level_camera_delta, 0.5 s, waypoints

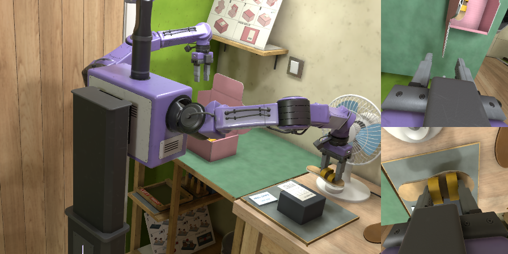R 570 715 1414, 6 100 4, 62 0 -79, 50. L 109 593 2022, 7 99 -12, -77 -3 -64, 47. Base. Camera 864, 4 38 92, 100 -10 0

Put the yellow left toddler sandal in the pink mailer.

R331487633500499500490 L499500501500500500500 B500500500
